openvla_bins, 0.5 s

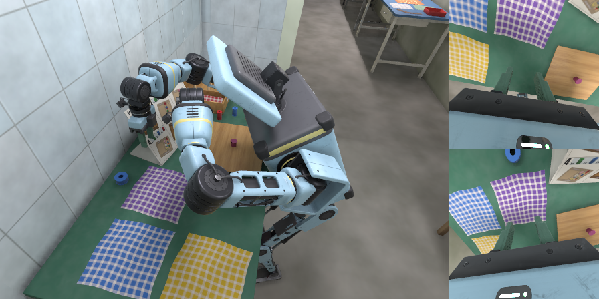R -285 -35 958, -2 74 67, 23 -65 72, 44. L -109 -1 930, -4 73 68, 21 -66 72, 45. Base. Camera 912, 3 -73 -68

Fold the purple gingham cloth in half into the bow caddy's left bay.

106 173 169 128 132 132 101 104 174 167 128 133 132 104 128 128 128
